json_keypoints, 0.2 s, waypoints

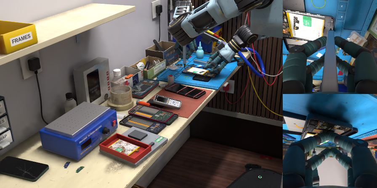R 378 -23 40, 54 47 -70, -66 75 -1, 0, tips 17 -9 128, 19 1 126, -19 6 130, -19 -4 129. L 501 -10 86, 2 -10 -99, 93 36 -2, 7, tips 19 13 131, 19 -10 131, -19 -5 130, -19 5 130. Base. Camera -528 1255 645, 66 -62 -42, -70 -71 -5
{"right": {"points": [313.7, -78.8, 124.8, 384.8, -30.3, 40.5, 371.6, -15.3, 40.4], "thumb": [16.9, -8.6, 128.3], "index": [18.6, 0.7, 126.1], "middle": [-18.6, 6.3, 130.1], "ring": [-18.6, -3.7, 128.5]}, "left": {"points": [498.9, 1.3, 205.5, 514.0, -5.7, 85.9, 488.8, -15.3, 86.3], "thumb": [18.9, 12.7, 130.9], "index": [18.6, -10.4, 131.2], "middle": [-18.6, -5.0, 129.7], "ring": [-18.6, 5.2, 129.7]}, "base": [0.0, 0.0, 0.000]}

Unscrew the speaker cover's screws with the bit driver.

{"right": {"points": [315.9, -79.8, 115.5, 386.5, -31.5, 30.7, 373.2, -16.3, 30.7], "thumb": [18.9, 1.7, 123.9], "index": [18.6, -12.3, 119.2], "middle": [-18.6, -14.0, 117.8], "ring": [-18.6, 14.1, 117.9]}, "left": {"points": [497.5, 0.5, 205.0, 501.1, -13.2, 85.5, 482.1, -7.1, 85.8], "thumb": [18.2, -3.3, 123.3], "index": [17.6, 14.6, 117.2], "middle": [-18.6, 15.1, 117.3], "ring": [-18.6, -14.6, 117.3]}, "base": [-0.1, 0.0, 0.000]}
